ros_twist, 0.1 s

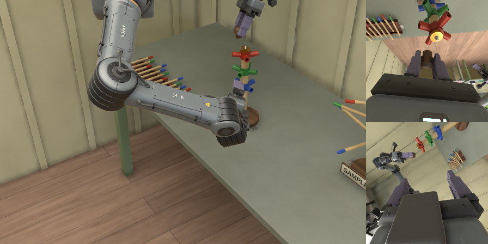R 308 -307 332, 11 98 -18, -33 -13 -93, 94. L 372 66 365, -39 -26 -88, 31 -94 14, 30. Base. Camera 167 -1527 1156, 0 80 -59, 100 -2 -3

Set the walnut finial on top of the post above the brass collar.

right_twist: {linear: {x: 0.000, y: 0.000, z: 0.000}, angular: {x: 0.00, y: 0.00, z: 0.00}}
right_gripper: {position: 0.094}
left_twist: {linear: {x: 0.070, y: -0.044, z: -0.038}, angular: {x: 0.28, y: 0.23, z: 0.38}}
left_gripper: {position: 0.000}
cmd_vel: {linear: {x: 0.000, y: 0.000}, angular: {z: 0.00}}
